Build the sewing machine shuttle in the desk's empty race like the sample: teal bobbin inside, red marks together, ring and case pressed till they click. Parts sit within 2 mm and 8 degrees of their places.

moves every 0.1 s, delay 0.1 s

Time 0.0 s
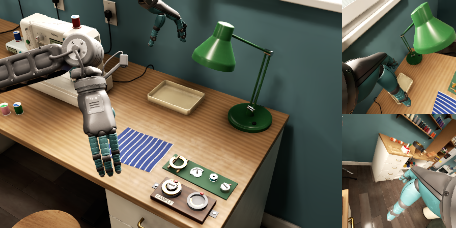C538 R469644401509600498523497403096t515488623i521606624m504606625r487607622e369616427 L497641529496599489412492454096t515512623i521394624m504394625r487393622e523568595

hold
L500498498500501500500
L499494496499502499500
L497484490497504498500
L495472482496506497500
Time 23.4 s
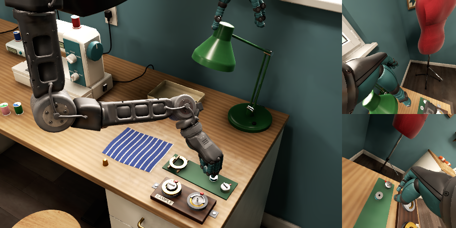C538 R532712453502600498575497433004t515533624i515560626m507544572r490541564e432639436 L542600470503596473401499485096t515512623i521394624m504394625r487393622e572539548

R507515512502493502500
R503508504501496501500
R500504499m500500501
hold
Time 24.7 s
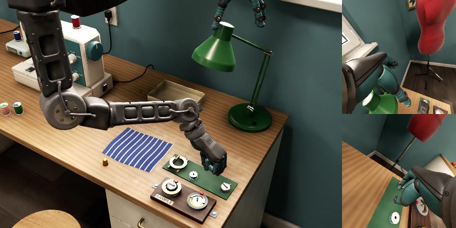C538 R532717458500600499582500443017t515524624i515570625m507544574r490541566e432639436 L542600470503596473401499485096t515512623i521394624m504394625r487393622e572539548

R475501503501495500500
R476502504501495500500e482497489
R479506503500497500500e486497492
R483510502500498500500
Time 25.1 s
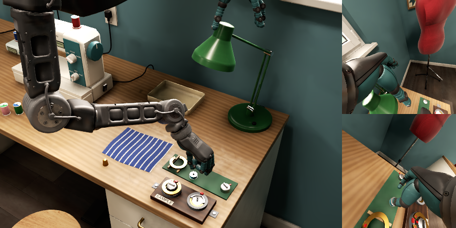C538 R522718460500600500586500448020t515522624i515571626m507544574r490541566e424638432 L542600470503596473401499485096t515512623i521394624m504394625r487393622e572539548

R490512501
R496513500
R501509501
hold
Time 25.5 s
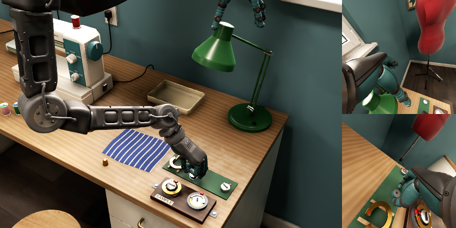C538 R519723460500600500586500449020t515522624i515571626m507544574r490541566e423638433 L542600470503596473401499485096t515512623i521394624m504394625r487393622e572539548

R500501499
hold
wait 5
Rt500505500i499494500
hold
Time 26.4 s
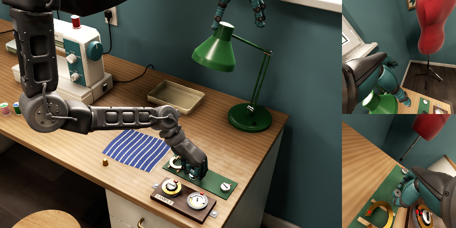C538 R519724460500600500586500449020t515522624i515571626m507544574r490541566e423638433 L542600470503596473401499485096t515512623i521394624m504394625r487393622e572539548

Rt500505500i500494499
Rt500504500i501493499
Rt500504500i501494500
Rt500501500i500498500
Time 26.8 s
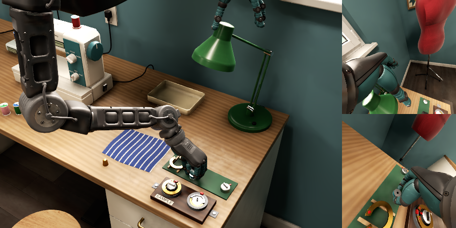C538 R519724460500600500586500449012t515527624i515565625m507544574r490541566e423638433 L542600470503596473401499485096t515512623i521394624m504394625r487393622e572539548

Rt501506498i501495498m500500498r500500499
Rt501510497i501491496m500500497r500500497
Rt501511497i501490497
Rt501511497i502489497m500500497r500500497
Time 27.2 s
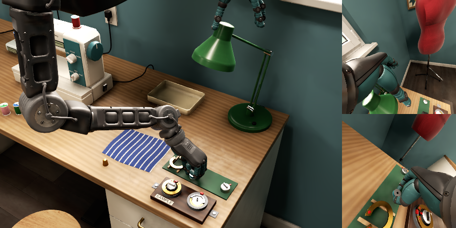C538 R519724460500600500586500449010t515528624i515563625m507544572r490541564e423638433 L542600470503596473401499485096t515512623i521394624m504394625r487393622e572539548

R500498500m500500497r500500497
R500496500m500500497
R500490497t501508498i501491498m500500497r500500497
R501480492t500505499i500495499m500500497r500501497
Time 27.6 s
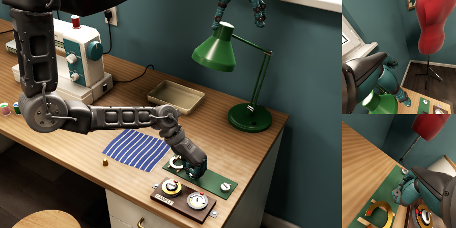C538 R519722460500600500586500449010t515529624i516563625m507544569r490541560e422638432 L542600470503596473401499485096t515512623i521394624m504394625r487393622e572539548

R502476482t500503499i500496499m500500497
R502478470r500501499
R503484460r500500501
R503491456t501505499m499500501e497489472
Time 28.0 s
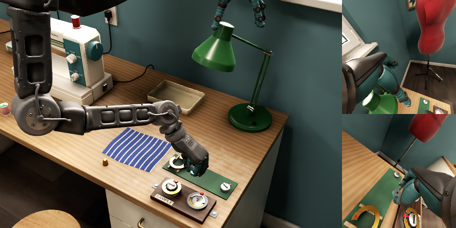C538 R520713451500600500586500449011t515528624i515564625m507544566r490542558e419635424 L542600470503596473401499485096t515512623i521394624m504394625r487393622e572539548

R503498458e499489475
R502504462e500491481
R501507473
R501506486
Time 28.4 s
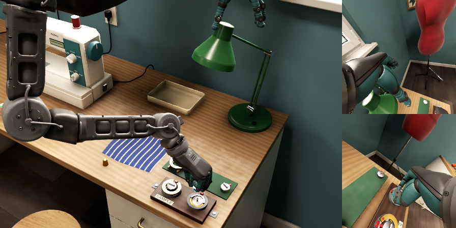C538 R520713434500600500586500449011t515528624i515564625m506544567r490542559e419631416 L542600470503596473401499485096t515512623i521394624m504394625r487393622e572539548

R501504496
hold
Ri500495499
R500500500
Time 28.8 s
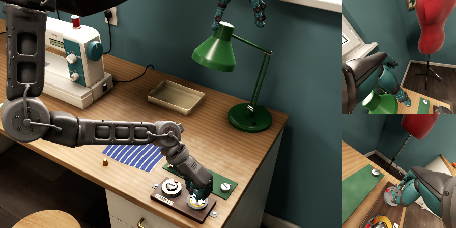C538 R521715432500600500586500449011t515528624i515564625m506544567r490542559e419631416 L542600470503596473401499485096t515512623i521394624m504394625r487393622e572539548

Rt500505499m500500499
Rt500506499i501494498
Rr500501499
Ri501493498
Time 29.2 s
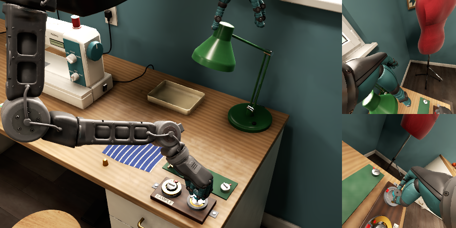C538 R521715431500600500586500449011t515528624i515564625m506544566r490542559e419631416 L542600470503596473401499485096t515512623i521394624m504394625r487393622e572539548

Ri501494499m500500499
hold
hold
R500501500
